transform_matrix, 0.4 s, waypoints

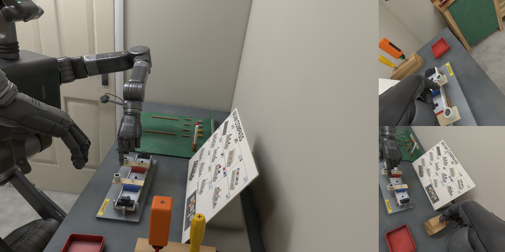R 518 -351 312, 0 0 -100, 64 77 0, 64, tips 14 7 124, 21 86 126, 4 87 126, -13 87 122, -27 89 109. L 444 24 96, 2 -3 -100, -35 94 -3, 70, tips 15 11 123, 16 -104 124, 5 -43 77, -10 -40 66, -21 -39 59. Base. Camera 846 -651 593, -23 87 -43, 94 31 11
right matrix: -0.771 0.636 0.001 0.518 0.636 0.771 0.001 -0.351 0.000 0.002 -1.000 0.312; gripper: 0.064; thumb: 0.014 0.007 0.124; index: 0.021 0.086 0.126; middle: 0.004 0.087 0.126; ring: -0.013 0.087 0.122; little: -0.027 0.089 0.109
left matrix: -0.936 -0.351 0.025 0.444 -0.352 0.936 -0.025 0.024 -0.015 -0.032 -0.999 0.096; gripper: 0.070; thumb: 0.015 0.011 0.123; index: 0.016 -0.104 0.124; middle: 0.005 -0.043 0.077; ring: -0.010 -0.040 0.066; little: -0.021 -0.039 0.059
base: 0.000 0.000 0.000

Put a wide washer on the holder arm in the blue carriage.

right matrix: -0.771 0.637 0.002 0.519 0.637 0.771 0.003 -0.352 0.001 0.003 -1.000 0.312; gripper: 0.065; thumb: 0.015 0.007 0.124; index: 0.021 0.087 0.126; middle: 0.004 0.087 0.125; ring: -0.013 0.088 0.121
left matrix: -0.913 -0.408 0.025 0.445 -0.408 0.913 -0.022 0.035 -0.014 -0.031 -0.999 0.106; gripper: 0.059; thumb: 0.015 0.001 0.124; index: 0.015 -0.094 0.125; middle: 0.007 -0.043 0.074
